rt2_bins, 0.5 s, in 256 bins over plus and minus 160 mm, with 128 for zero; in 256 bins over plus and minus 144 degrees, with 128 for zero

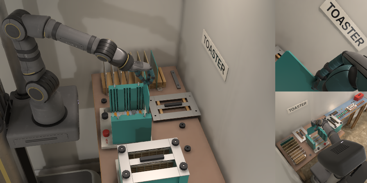R 455 -90 243, 21 0 -98, 98 -5 21, 0, tips 13 36 104, 18 44 105, 3 45 105. Base. Camera 268 -1018 1009, 12 75 -65, 99 -16 0

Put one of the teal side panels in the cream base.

0 128 128 69 128 128 128 255 128 128 128 128 128 128 128 128 128 128 128 128
